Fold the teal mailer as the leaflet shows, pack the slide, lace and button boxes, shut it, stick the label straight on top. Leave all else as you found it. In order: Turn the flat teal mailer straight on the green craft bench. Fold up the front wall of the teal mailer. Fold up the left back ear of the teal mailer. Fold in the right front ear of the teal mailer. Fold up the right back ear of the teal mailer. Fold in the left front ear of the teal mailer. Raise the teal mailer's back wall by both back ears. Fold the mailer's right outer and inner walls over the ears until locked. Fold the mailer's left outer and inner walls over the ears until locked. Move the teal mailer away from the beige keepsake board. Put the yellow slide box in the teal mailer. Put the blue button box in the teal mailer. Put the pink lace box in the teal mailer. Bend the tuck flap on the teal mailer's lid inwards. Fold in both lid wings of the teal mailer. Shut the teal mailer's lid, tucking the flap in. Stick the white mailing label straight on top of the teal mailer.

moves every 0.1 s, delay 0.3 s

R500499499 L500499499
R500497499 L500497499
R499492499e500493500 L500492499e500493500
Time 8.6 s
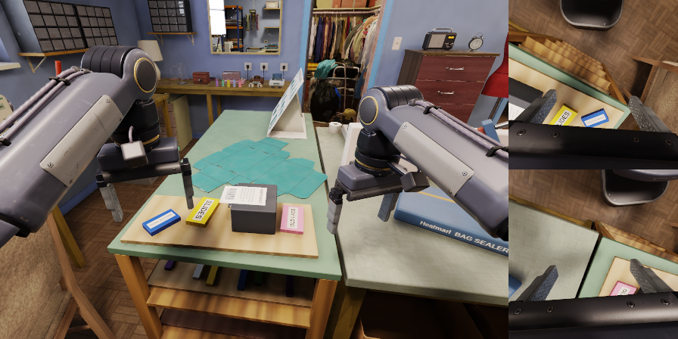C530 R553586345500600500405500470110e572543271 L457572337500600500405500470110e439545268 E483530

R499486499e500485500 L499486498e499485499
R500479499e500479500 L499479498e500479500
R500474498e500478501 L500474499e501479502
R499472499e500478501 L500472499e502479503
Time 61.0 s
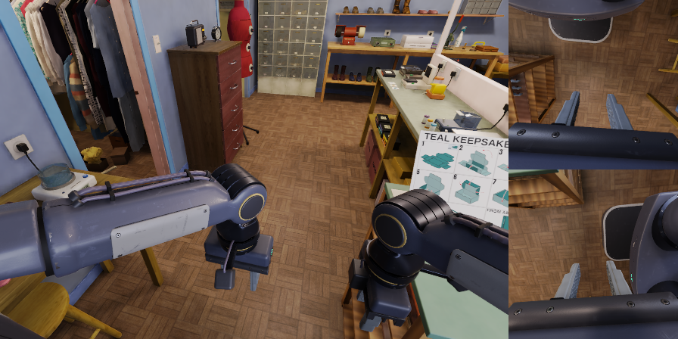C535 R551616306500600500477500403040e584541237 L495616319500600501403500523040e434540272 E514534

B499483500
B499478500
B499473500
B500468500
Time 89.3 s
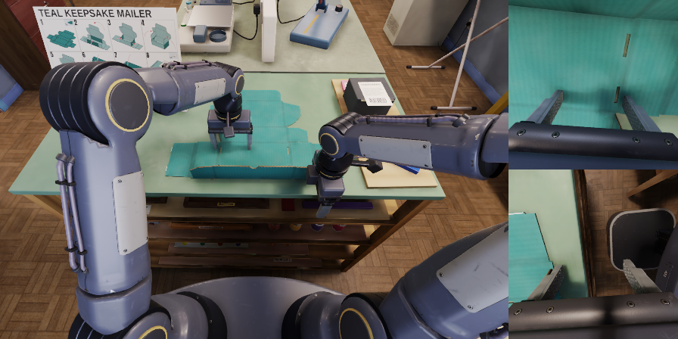C555 R542642331500600500500500400090e578537279 L484644373500600500400500499091e455550309 E500554

R467494509
R466492502
R469492498500500500481
R478494500
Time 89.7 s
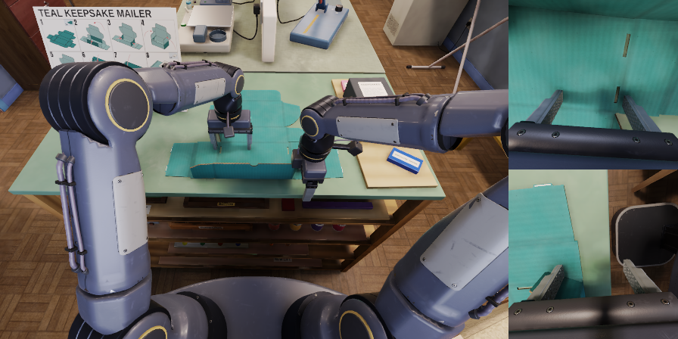C555 R533641341500600499500499400090e574540290 L484644373500600500400500499091e455550309 E500554

R488498504500499501463
R494500506
R495499506500500500460
R494499506500500500460
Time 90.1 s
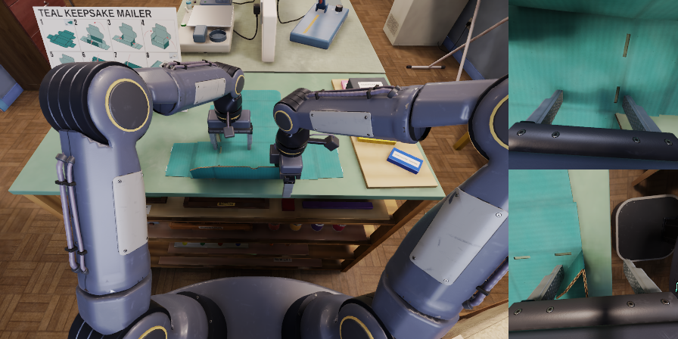C555 R521638341501600499500499400090e569540294 L484644373500600500400500499091e455550309 E500554

R494500506500500500460
R494500506500500500465
R495500506
R497500504
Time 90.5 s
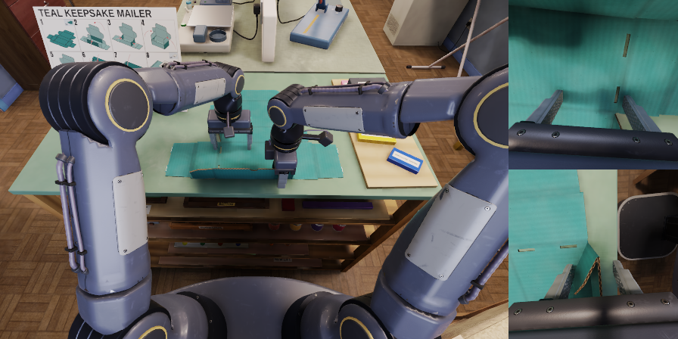C555 R519638344500600499500499400058e567541297 L484644373500600500400500499091e455550309 E500554

hold
hold
hold
hold
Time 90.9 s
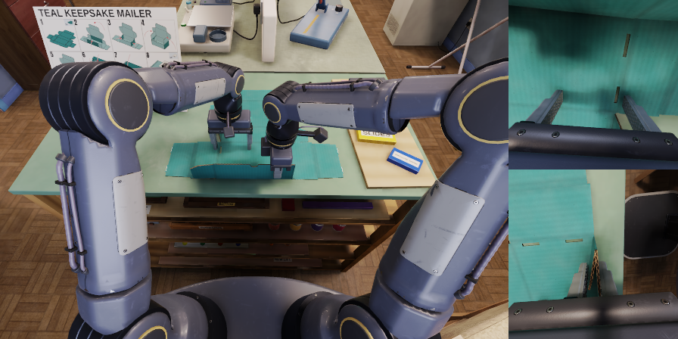C555 R516638346500600499500499400016e565542299 L484644373500600500400500499091e455550309 E500554

R500499500501500500517
R501497500
R502495501500500500534
R503493501
R503493501500500500540
R503494501500500500534
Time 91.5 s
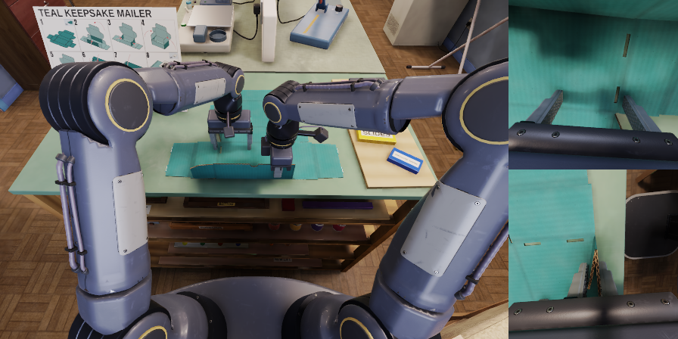C555 R517638347500600500500500400016e565542298 L484644373500600500400500499091e455550309 E500554

R505492501500500500529
R513481503
R522470505500500500504
R523471508500503500500
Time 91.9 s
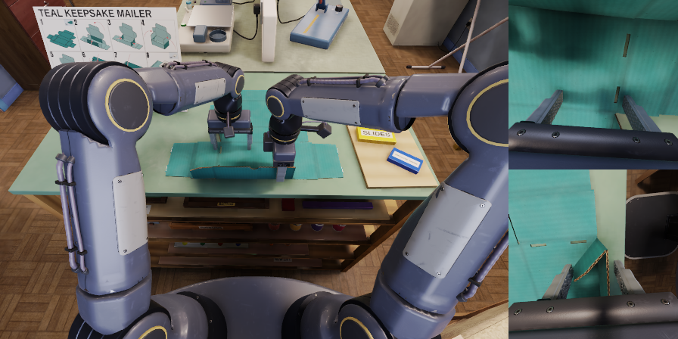C555 R518635348500600500500500400069e566542297 L484644373500600500400500499091e455550309 E500554

R520477510500508500500
R512488510500513500500
R507495510500517500500
R504500509500519500500
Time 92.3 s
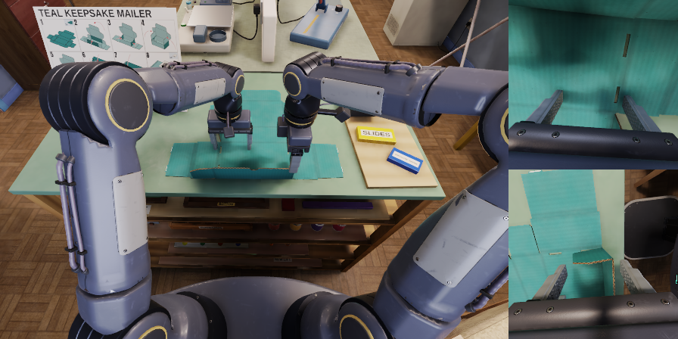C555 R526625351500600500497500400080e570540292 L484644373500600500400500499091e455550309 E500554

R502501510500518500500
R502502510500518500500
R502502510500518500500
R503501511500519500500
